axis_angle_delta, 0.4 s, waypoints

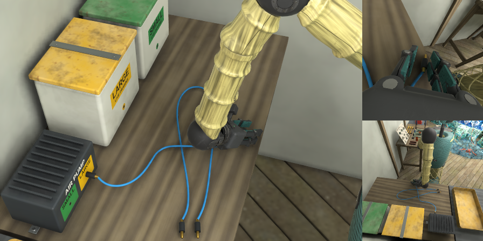R 528 -223 831, -35 -74 -57, -91 42 0, 34. Base. Camera 302 726 1933, 29 -61 -74, -90 -43 0

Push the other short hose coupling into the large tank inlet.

position: 0.0 0.3 0.0; rotation: 0.90 0.44 0.00 0.5; gripper: 2.4
base: 0.0 0.0 0.0
